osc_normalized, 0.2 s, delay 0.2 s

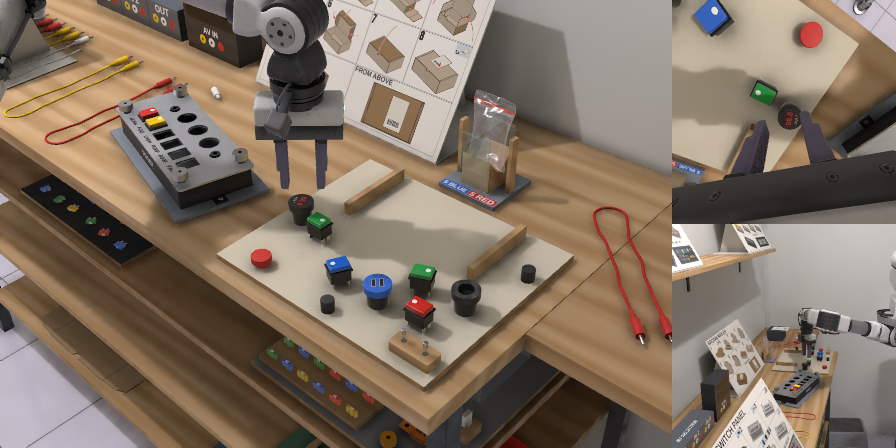R 647 -134 91, -1 2 -100, -64 77 2, 37. Base. Camera -36 -823 736, 59 54 -60, 66 -75 -4

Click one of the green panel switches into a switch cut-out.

[-0.013, -0.359, -0.020, -0.002, 0.001, -0.149, 0.33, 0.000, 0.000, 0.000]
